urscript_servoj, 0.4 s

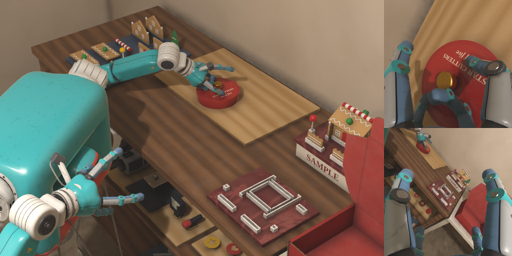R joints 29 74 16 141 117 -51 92, 310 -175 323, 32 91 -28, 94 -34 -5, 126, tips 0 -73 123, 72 0 123, 0 72 123, -72 0 123. L joints -32 48 46 127 -135 69 -61, 295 651 58, 64 40 -65, 55 -84 2, 85, tips 0 44 123, 73 0 123, 0 -54 123, 17 0 79. Torso joints 396. Camera 813 -1088 1204, -27 76 -59, 95 31 -3
servoj([0.5085, 1.2935, 0.2736, 2.4659, 2.0475, -0.8968, 1.6126]) # right
rq_move(0) # right
set_thumb([0.000, -0.073, 0.123]) # right
set_index([0.072, 0.000, 0.123]) # right
set_middle([0.000, 0.072, 0.123]) # right
set_ring([-0.072, 0.000, 0.123]) # right
servoj([-0.5627, 0.8359, 0.8061, 2.2137, -2.3646, 1.2036, -1.0623]) # left
rq_move(84) # left
set_thumb([0.000, 0.044, 0.123]) # left
set_index([0.073, 0.000, 0.123]) # left
set_middle([0.000, -0.054, 0.123]) # left
set_ring([0.017, 0.000, 0.079]) # left
set_torso([0.396])

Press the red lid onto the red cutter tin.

servoj([-0.5681, 0.8690, 0.8551, 2.2217, -2.3211, 1.2361, -1.0548]) # left
rq_move(97) # left
set_thumb([0.000, 0.045, 0.123]) # left
set_middle([0.000, -0.047, 0.123]) # left
